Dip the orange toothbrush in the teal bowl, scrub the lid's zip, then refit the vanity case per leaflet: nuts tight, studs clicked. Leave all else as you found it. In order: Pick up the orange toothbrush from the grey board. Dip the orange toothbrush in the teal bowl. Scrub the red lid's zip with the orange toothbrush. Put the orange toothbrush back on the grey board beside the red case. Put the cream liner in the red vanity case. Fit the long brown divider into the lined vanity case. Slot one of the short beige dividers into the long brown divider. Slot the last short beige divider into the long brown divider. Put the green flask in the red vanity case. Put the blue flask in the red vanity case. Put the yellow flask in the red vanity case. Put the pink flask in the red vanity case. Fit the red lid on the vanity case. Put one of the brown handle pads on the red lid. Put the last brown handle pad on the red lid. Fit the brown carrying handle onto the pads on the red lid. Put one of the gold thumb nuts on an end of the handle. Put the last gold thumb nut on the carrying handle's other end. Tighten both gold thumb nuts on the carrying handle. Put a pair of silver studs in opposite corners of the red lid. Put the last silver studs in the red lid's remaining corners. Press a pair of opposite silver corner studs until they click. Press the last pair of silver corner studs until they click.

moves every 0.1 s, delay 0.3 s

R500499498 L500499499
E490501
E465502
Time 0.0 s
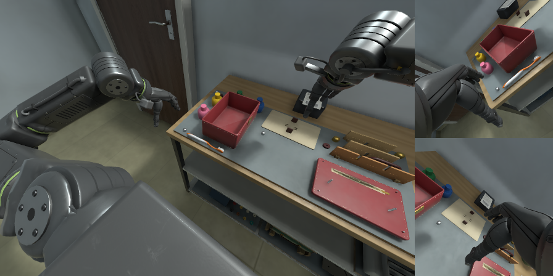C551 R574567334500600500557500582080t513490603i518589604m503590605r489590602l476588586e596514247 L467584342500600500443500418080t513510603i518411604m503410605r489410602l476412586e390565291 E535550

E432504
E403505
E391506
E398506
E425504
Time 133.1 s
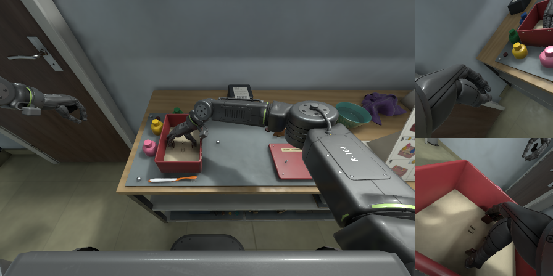C553 R475628338498600492400498501080t512486601i518593602m503594603r490594600l477589585e562566309 L392592339500600500466500406003t512468605i520453605m506453605r492467556l482467550e373552244 E500552

R501484499
R501473499
R501462499
R501454499e503476503
R501451498e502473503
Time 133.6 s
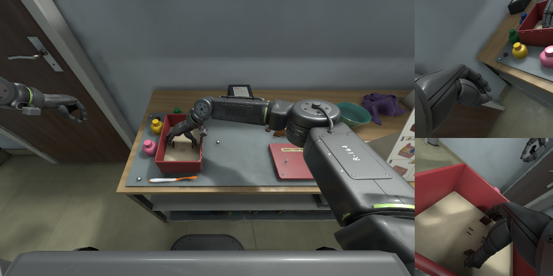C553 R475625338498600492400498501080t513486601i518593602m504593603r490594600l476591583e563565309 L392592339500600500466500406003t512468605i520453605m506453605r492467556l482467550e373552244 E500552

R501454499e501475502
R501465499e501480501
R501479499e498490501
hold
hold
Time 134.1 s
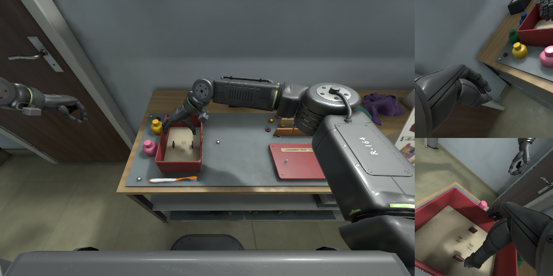C553 R475607338498600492400498501080t513486601i518593602m504593603r490594600l476592583e565556310 L392592340500600500466500406003t512468605i520453605m506453605r492467556l482467550e373552244 E500552

hold
hold
R501499499
Rt500500501r500499500
Rt500501501i501498501m500499501r500481502l501493504
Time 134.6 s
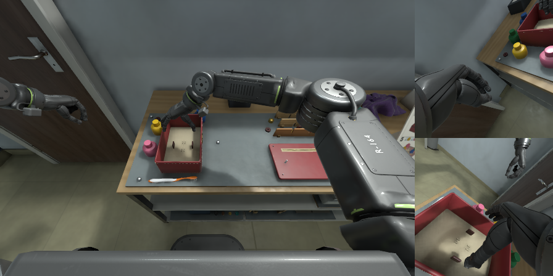C553 R475604338498600492400498501080t513486601i518593602m504593603r490594600l476592583e565553310 L392593340500600500466500406003t512468605i520453605m506453605r492467556l482467550e373552244 E500552

Rt500503502i502497502m501498502r500453491l502471506
Rt500504502i502496502m502497502r502443466l506446490
Rm502497501r502461456l505450468
Rm501498501r502485467l504471462
hold
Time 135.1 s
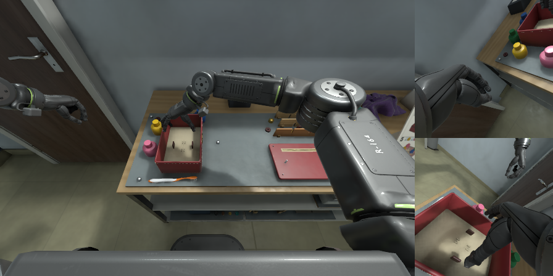C553 R475604338498600492400498501080t513487602i519592603m504592604r489561599l477573590e565553310 L392593339500600500466500406003t512468605i520453605m506453605r492467556l482467550e373552244 E500552

hold
R516499501500505500500t500503501i500494501m500497500r500500496l500500497
R532499503500511500500t500508501i500488501m500491500r500500497
R549499506501517500500t500511501i500485501m500488500e545489489
R559499507501520500500t500512500i500487500m500488500e551486485
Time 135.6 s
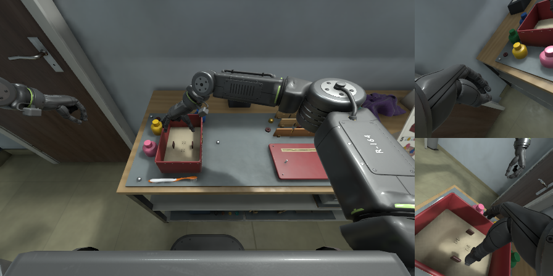C553 R475604338498600492400498501080t513489603i520589604m506590605r492533559l482532552e565553310 L392593339500600500466500406003t512468605i520453605m506453605r492467556l482467550e373552244 E500552

R564499507501522499500t500511500i500488500m500488500
R565499507501523499500t499512500i500488500m500488500
R565499508501523499500t500514500i500488500m500488500
R565499508500523499500t500513500i500490500m500488500
R565499508500523499500t500511500i500495500m500489500e541492471
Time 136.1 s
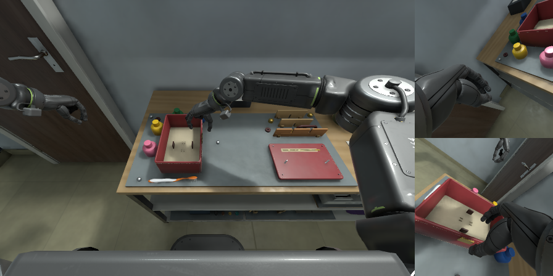C553 R497604341496600494404498527053t513505604i520569605m505573605r492533556l482532551e583549305 L392593339500600500466500406003t512468605i520453605m506453605r492467556l482467550e373552244 E500552

R565499508500523499500t500503500i500497500m500495500e537491470
R565499508501523499500t500503500m500496500
R565499508501523499500t500503499i500497499m500498499l501500499
R565500508500523498500t501514496i499492498m500493497r500500498l501501498
R565500508500523498500t500503500i500499500m500498500r500500499l501500500
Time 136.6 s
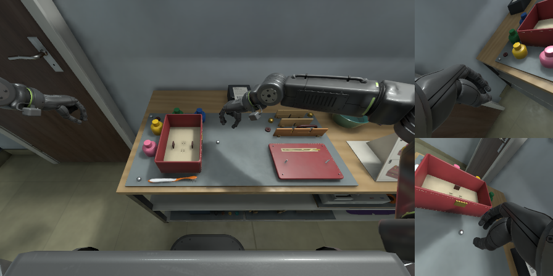C553 R524603346495600496419498558026t513519605i520557605m505558605r492533556l482532551e603544292 L391592340500600500466500406003t512468605i520453605m506453605r492467556l482467550e372552245 E500552

R565501509500523498500t501509498i500496500m500495499r500501498l500500499
R565503509501523498500t499494502i501505501m500503502r500500501l500500501e520500472
R565505508501523498500m500503501
R565507508500523498500
R565509508500523498500
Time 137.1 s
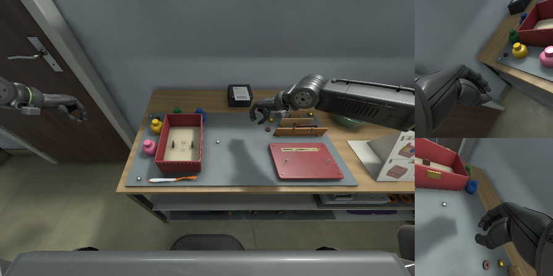C553 R551603350496600499443499582012t513528603i519553605m505553604r492534554l482533549e616545279 L391592340500600500466500406003t512468605i520453605m506453605r492467556l482467550e372552245 E500552

R565511509500523498500
R565511509500523498500
R563511509500523498500
R557510508500521498500
R548509506500517498500e502501495
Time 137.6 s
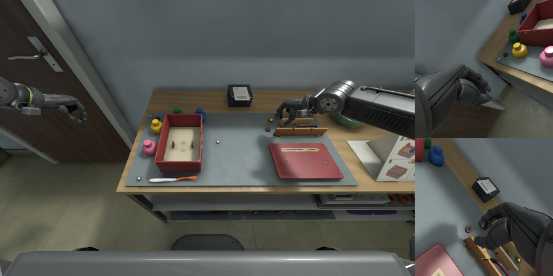C553 R579607354498600500473500596022t512522605i520557605m505557605r492534556l482533550e622547268 L391592340500600500466500406003t512468605i520453605m506453605r492467556l482467550e372552245 E500552

R531505503500511499500
R516502501
R505500500
hold
hold
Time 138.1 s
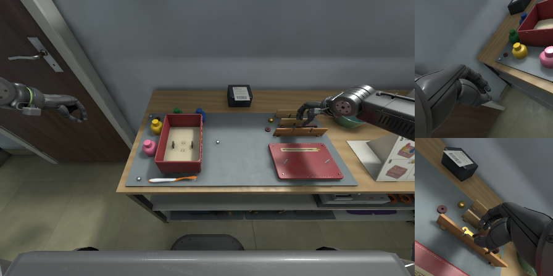C553 R599611357499600500498500600022t512522605i520557605m505557605r492534556l482533550e624549264 L391592340500600500466500406003t512468605i520453605m506453605r492467556l482467550e372552245 E500552

hold
hold
hold
R499499500
hold
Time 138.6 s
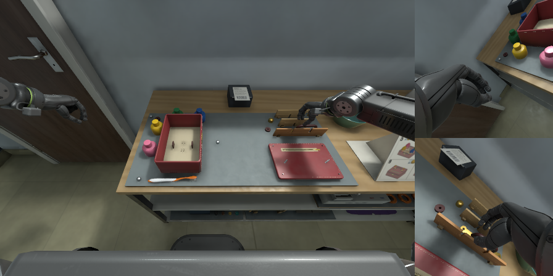C553 R600611357499600500499500600022t512522605i520557605m505557605r492534556l482533550e624549264 L391592340500600500466500406003t512468605i520453605m506453605r492467556l482467550e372552245 E500552

hold
hold
R500511498
R500522497501501499500
R500529497
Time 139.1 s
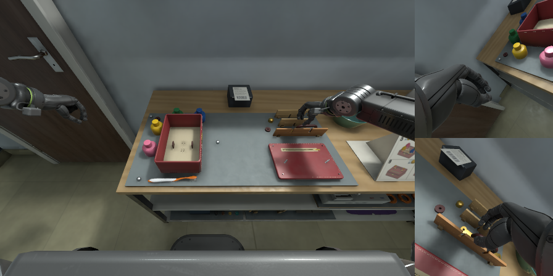C553 R599611357499600500499500600022t512522605i520557605m505557605r492534556l482533550e624549265 L391592340500600500466500406003t512468605i520453605m506453605r492467556l482467550e372552245 E500552

R500527498
R500523498
R500520498
R500513498
R500506499
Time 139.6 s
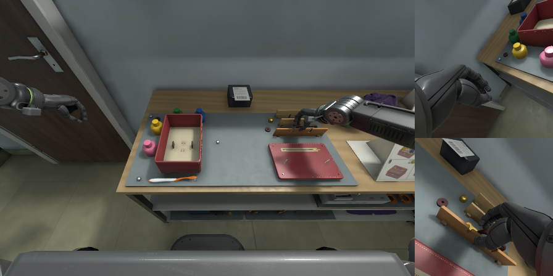C553 R599620357500600500500500600022t512522605i520557605m505557605r492534556l482533550e624551266 L391592340500600500466500406003t512468605i520453605m506453605r492467556l482467550e372552245 E500552

hold
Rt500504500i500498500m500497500
R500500499t500506500i500496500m500495500
Ri500496500m500495500
Rt500505500i500495500m500494500
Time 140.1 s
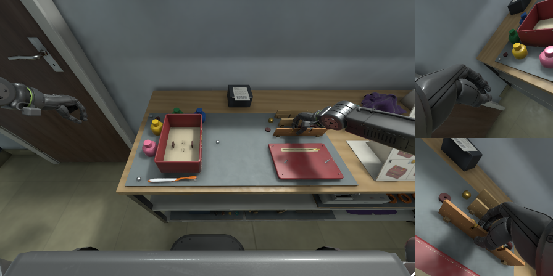C553 R599624356500600501500499600022t512522605i520557605m505557605r492534556l482533550e623553267 L391592340500600500466500406003t512468605i520453605m506453605r492467556l482467550e372552245 E500552

Rt500505500i500495500m500494500
Rt500505500i500495500m500494500
Rt500505500i500495500m500494500
Rt500501500i500495500m500499500
Ri500495500
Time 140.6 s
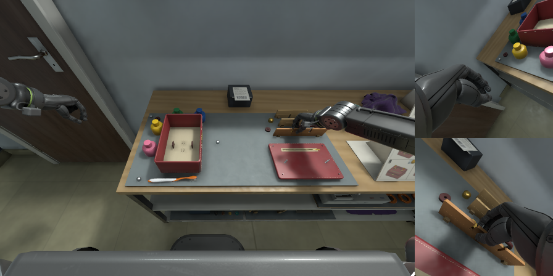C553 R599624356500600501500499600006t512530605i520550605m505548606r492534556l482533550e623553267 L391592340500600500466500406003t512468605i520453605m506453605r492467556l482467550e372552245 E500552

Rt500502499m500498499
Rt502521492i498492497m499489495r500500499l500500499
Rt505537480i496485492m498482490r500500497l500500498
Rt508545468i494479487m497477485
Rm497477484l501500498
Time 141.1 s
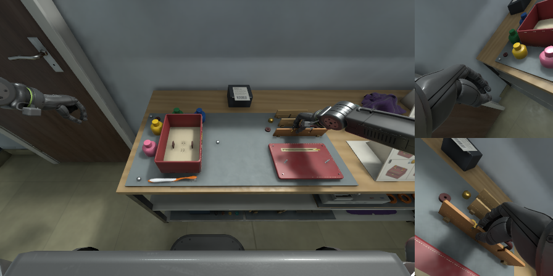C553 R599624356500600501500499600003t512530605i521546606m506546606r492534556l482533550e623553267 L391592340500600500466500406003t512468605i520453605m506453605r492467556l482467550e372552245 E500552

Ri496478487r500500498l501500498
Rt508542469r500500498
Rr500500498l500500498
hold
Rt508542470r500500498l500500498
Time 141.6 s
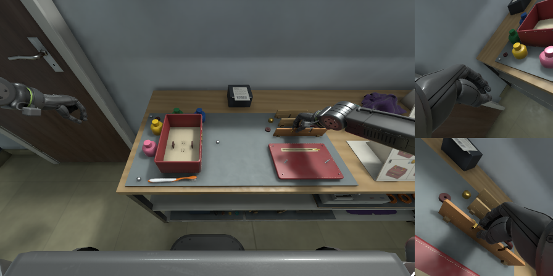C553 R599624356500600501500499600000t512534604i520546605m506546606r492533552l483533547e623553267 L391592340500600500466500406003t512468605i520453605m506453605r492467556l482467550e372552245 E500552

R500496499
R500490499
R499479499500499500500r500501498l500501499
R496468498500498500500
R490456497500496500500e502486494
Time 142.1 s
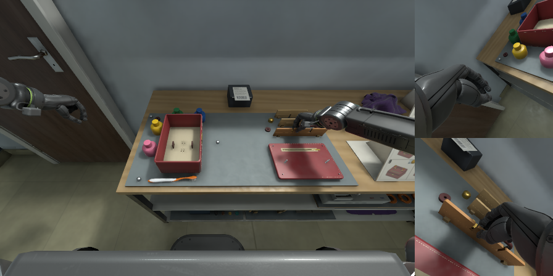C553 R599624356500600501500499600000t512534604i520546605m506546606r492533550l482533545e623553267 L391592340500600500466500406003t512468605i520453605m506453605r492467556l482467550e372552245 E500552

R483446496500494500500
R476440495500492499500r499501499l500501499
R471438494499490499500
R464444492499487500500
R455454491500483500500
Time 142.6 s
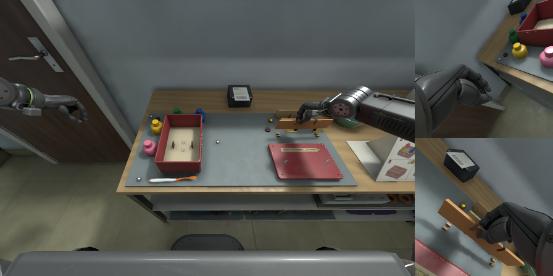C553 R596608356500600501495499600000t512534604i520545605m506545606r492534548l482534544e624549264 L391592340500600500466500406003t512468605i520453605m506453605r492467556l482467550e372552245 E500552

R446468489500480500500e493487512
R439481488500478499500e491488516
R436492487500477499500e488490521
R435497487500477500500e487493523
R435499488501476500500e484493526
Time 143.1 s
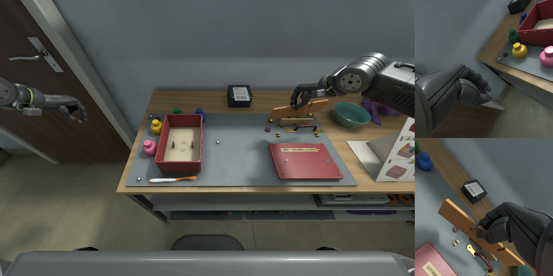C553 R578588353501600501473499596000t512534604i520545605m506545606r491535547l482535543e624543265 L391592340500600500466500406003t512468605i520453605m506453605r492467556l482467550e372552245 E500552

R435500487501476501500e482492527
R435501487500476500500
R435500487500476500500
R435500487500476500500
R435500487501477500500
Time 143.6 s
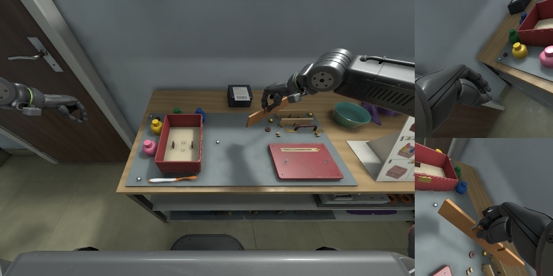C553 R551587348502600502443499582000t512534604i520545605m506545606r491535547l482535543e618539274 L391592340500600500466500406003t512468605i520453605m506453605r492467556l482467550e372552245 E500552

R435500487501477501500e467497533
R435500487501477501500e463496533
R436500487500476500500e460496532
R436500487500476500500
R436502487501476500500
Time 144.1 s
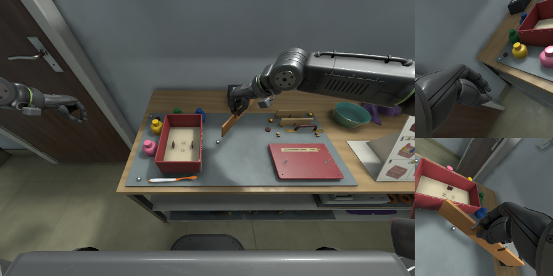C553 R523587343502600504418500558000t512534604i520545605m506545606r491535547l482535543e607537287 L391592340500600500466500406003t512468605i520453605m506453605r492467556l482467550e372552245 E500552

R436504487501477501500
R437510487501477501500e449512527
R438519487501478501500t507541470m497476483r500501500e448516524
R444526488501480501500
R454530490501483501500
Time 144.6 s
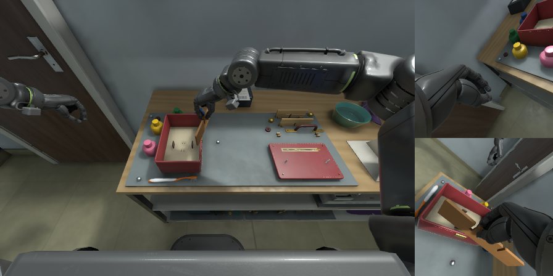C553 R496588338502600505404500527000t512534604i520545605m506545606r491535547l482535543e589537301 L392592340500600500466500406003t512468605i520453605m506453605r492467556l482467550e373552245 E500552

R468525493501488501500
hold
R494506497
hold
hold
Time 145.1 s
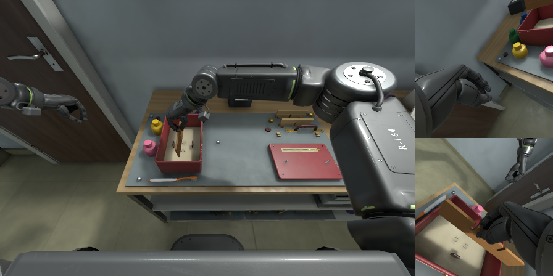C553 R476598334500600505400500501000t512534604i520545605m506546606r491536547l482535543e570545308 L392592339500600500466500406003t512468605i520453605m506453605r492467556l482467550e373552244 E500552

hold
hold
hold
R502499499
hold
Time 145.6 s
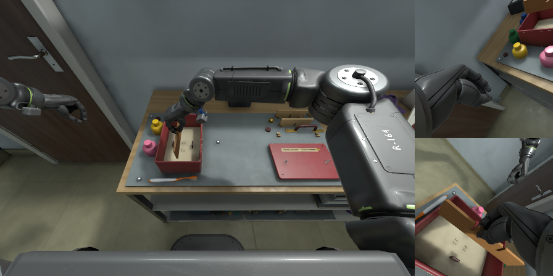C553 R475599334500600506400500500000t512534604i520545605m506546606r491536547l482535543e568546309 L392592340500600500466500406003t512468605i520453605m506453605r492467556l482467550e373552244 E500552

hold
hold
R502501499501500502500
R503503498502500505500
R503506498
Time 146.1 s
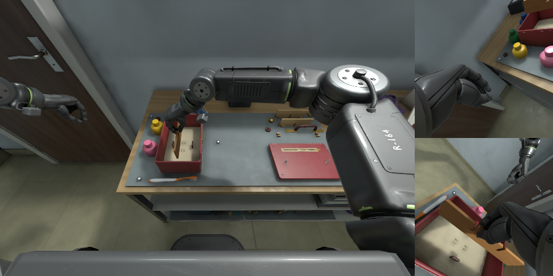C553 R475599334500600506400500500000t512534604i520545605m506546606r491536547l482535543e569546309 L392592340500600500466500406003t512468605i520453605m506453605r492467556l482467550e373552244 E500552

R503509497
R501510496
R501511496
R500514498499500498500
R499518500497500496500
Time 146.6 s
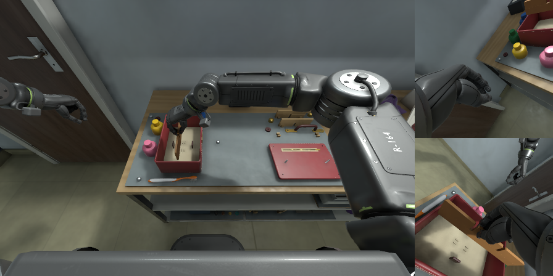C553 R476602333495600507400495500000t512534604i520545605m506546606r491536547l482535543e571548308 L392592340500600500466500406003t512468605i520453605m506453605r492467556l482467550e373552245 E500552

R497522501497500492500e481504503
R496524501497500488500t507541471m497475482e474501504
R495524500498500486500e469498504
R495524500499500485500e467502504
R496521499499500488500e473503503
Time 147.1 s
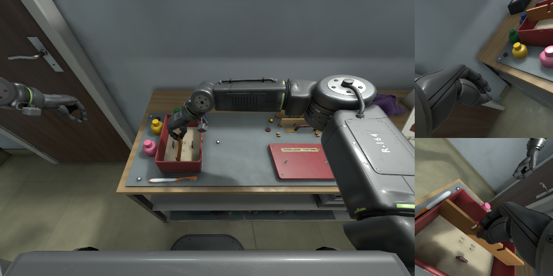C553 R475609333501600504400501500000t512534604i520545605m506546606r491536547l482535543e568551309 L392592340500600500466500406003t512468605i520453605m506453605r492467556l482467550e373552244 E500552

R497517499500500492500
R499511499
R500505499
hold
hold
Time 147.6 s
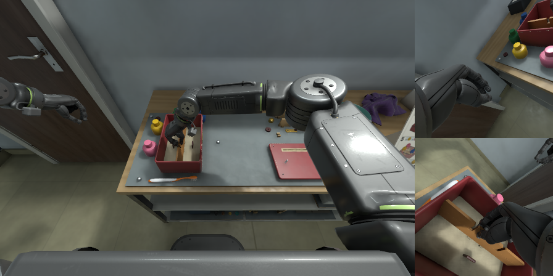C553 R474619333519598502402519500000t512534604i520545605m506545606r491536547l482535543e557551310 L392592339500600500466500406003t512468605i520453605m506453605r492467556l482467550e373552244 E500552

hold
R500500499
R500502499
R499502499
R499502499
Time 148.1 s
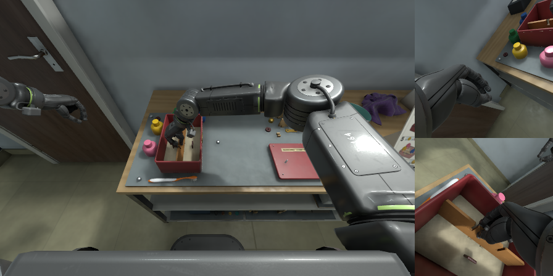C553 R474620333519598502402519500000t512534604i520545605m506545606r491536547l482535543e556552310 L392592340500600500466500406003t512468605i520453605m506453605r492467556l482467550e373552244 E500552

R498501499
hold
R500500499500500502500
R502500499500500504500
R504500499500500506500
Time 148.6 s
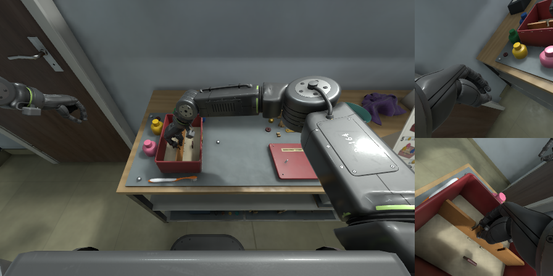C553 R473621333519598502402519500000t512534604i520545605m506545606r491536547l482535543e555553310 L392592340500600500466500406003t512468605i520453605m506453605r492467556l482467550e373552244 E500552

R505500499500500507500
R505500499500500508500
R506500499500500509500
R506500499500500510500
R506500499500500510500
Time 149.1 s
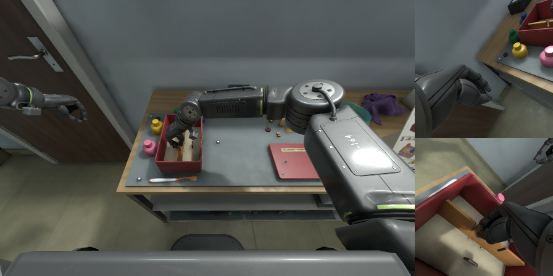C553 R473621333513599502401513500000t512534604i520545605m506545606r491536547l482535543e558554310 L392592340500600500466500406003t512468605i520453605m506453605r492467556l482467550e373552244 E500552

R506501499500500509500
R505502499500500509500
R505502499
hold
hold
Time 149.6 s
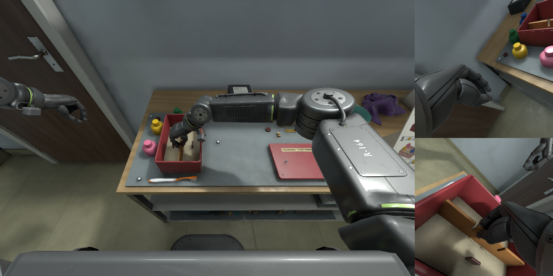C553 R475621333499600502400499500000t512534604i520545605m506545606r491536547l482535543e565559309 L392592340500600500466500406003t512468605i520453605m506453605r492467556l482467550e373552244 E500552

Rt507540472m497475481
hold
hold
Rt503523489i498489495m499486492
Rt500501500i500500501m500500501
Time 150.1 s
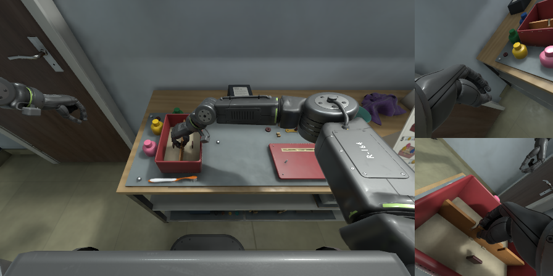C553 R476622334495600502400495500000t512534604i520545605m506545606r491536547l482535543e568561309 L392592340500600500466500406003t512468605i520453605m506453605r492467556l482467550e373552245 E500552

Rt500499500i500501500m501501500
Rt500499500i499502500m502502500
Rt500499499i499502499m500502499
R500500499t500498499i500503499m500502499
Rt501492499i500509499m500508499r500500501l500500501
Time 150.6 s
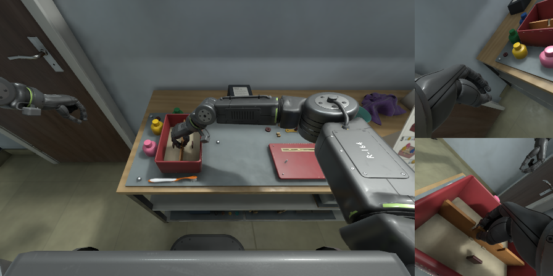C553 R476622334495600502400495500003t511531605i520547606m505547606r491536547l482535543e568561309 L392592340500600500466500406003t512468605i520453605m506453605r492467556l482467550e373552245 E500552

Rt501492500i500509500r500498505l501498503
Ri500505501l501498504
Rt500498501r500499503l500499502
Rr500500502l500500501
Rr500500502l500500501
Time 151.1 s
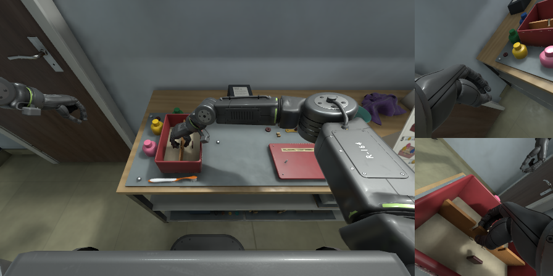C553 R475622333495600502400495500018t512524604i520556605m506555605r491534550l482534545e568561309 L392592340500600500466500406003t512468605i520453605m506453605r492467556l482467550e373552245 E500552

hold
Rr500500502l500500501
R501496499r500500502l500500501
R501491499l500500501
R501482499l500500501
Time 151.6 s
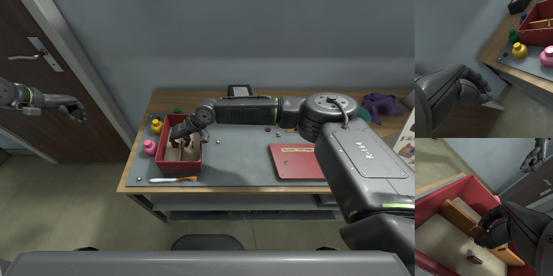C553 R475622333495600502400495500020t512523605i520555606m506556605r492534553l482533547e568561309 L392592340500600500466500406003t512468605i520453605m506453605r492467556l482467550e373552245 E500552

R501470499l500500501e502484501
R501462499e503477501
R501458499l501500501e502475501
R501465499
R501478499499500500500
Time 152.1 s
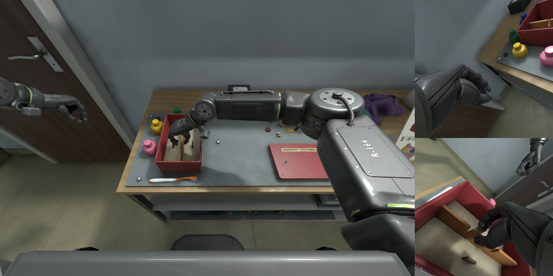C553 R475615334495600502400495500020t512523605i520555606m506556605r492534555l482533549e569558309 L392592340500600500466500406003t512468605i520453605m506453605r492467556l482467550e373552244 E500552

hold
hold
hold
R516499505500505500500t500499500i500501500
R532498511500510500500
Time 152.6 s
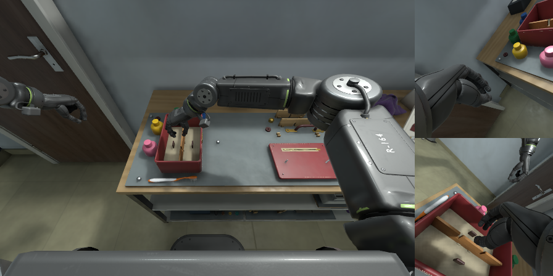C553 R475604333495600502400495500020t512523605i520555606m506556605r492534555l482533550e570551309 L392592340500600500466500406003t512468605i520453605m506453605r492467556l482467550e373552245 E500552

R549497518500516500500
R559497521500519500500e543490485
R563497523500521499500
R564497524500521499500
R565497524499521499500
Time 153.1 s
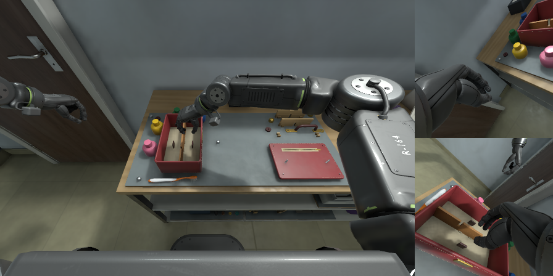C553 R486604338495600502401495513021t512522605i520556606m506556605r492534555l482533550e577550307 L392592340500600500466500406003t512468605i520453605m506453605r492467556l482467550e373552245 E500552

R565498524499521499500e537497478
R566498525499521499500e533495478
R566498525500521499500
R565498525500521499500
R565499524500522499500
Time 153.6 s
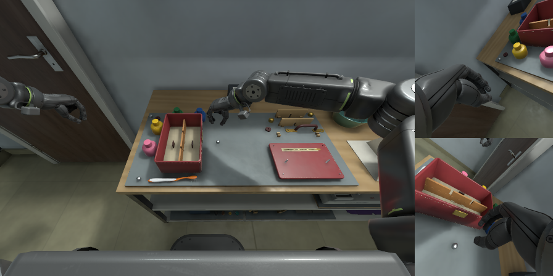C553 R513603348497600503410496543021t512522605i520556606m506556605r492534555l482533550e595547298 L392592340500600500466500406003t512468605i520453605m506453605r492467556l482467550e373552245 E500552

R565499524499522499500e519499483
R566500524499522499500e518499482
R565500524499521499500e513499487
R565500524500521499500e512500487
R565500525500521499500
